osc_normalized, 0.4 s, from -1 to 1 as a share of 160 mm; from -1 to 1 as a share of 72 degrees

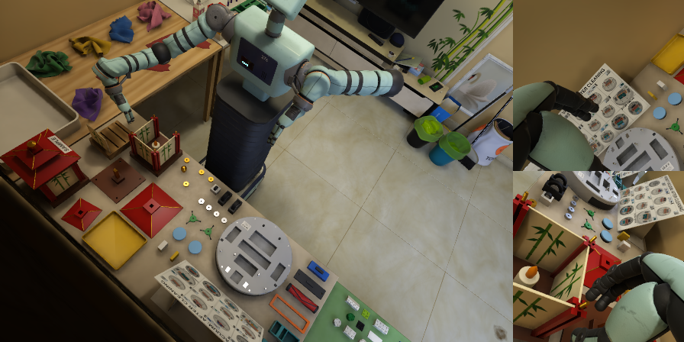R 520 -286 239, -6 0 -100, 34 94 -2, 28, tips 13 19 104, 20 60 105, 6 59 105. L 365 293 555, 1 0 -100, -100 -1 -1, 81, tips 13 10 103, 18 -89 104, 3 -90 105. Base. Camera 993 457 1320, -51 -15 -85, -59 78 22

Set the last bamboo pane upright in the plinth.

[0.288, -0.233, 0.018, -0.003, -0.015, -0.379, 0.33, 0.000, 0.000, 0.000, 0.000, 0.000, 0.000, 0.000, 0.000, 0.000, 0.000, 0.000, 0.000, 0.000, 0.000, 0.000, -1.00, 0.000, 0.000, 0.000, 0.000, 0.000, 0.000, 0.000, 0.000, 0.000, 0.000, 0.000, 0.000]
